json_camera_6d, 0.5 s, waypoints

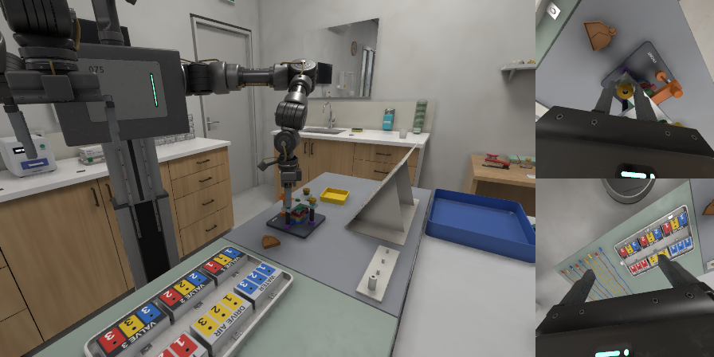R -340 -58 428, 3 94 33, 80 -22 55, 110. L 69 77 829, 3 94 34, 3 -34 94, 34. Camera 465, -3 -94 -33
{"right": {"position": [-0.340, -0.058, 0.428], "rotation": [-0.596, -0.251, 0.763, 0.803, -0.220, 0.554], "gripper": 0.110}, "left": {"position": [0.069, 0.077, 0.829], "rotation": [-0.999, 0.023, 0.036, 0.026, -0.336, 0.941], "gripper": 0.034}}

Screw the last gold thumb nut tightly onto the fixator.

{"right": {"position": [-0.340, -0.058, 0.428], "rotation": [-0.596, -0.251, 0.763, 0.802, -0.220, 0.555], "gripper": 0.110}, "left": {"position": [0.070, 0.077, 0.829], "rotation": [-0.804, 0.224, -0.551, -0.594, -0.255, 0.763], "gripper": 0.034}}
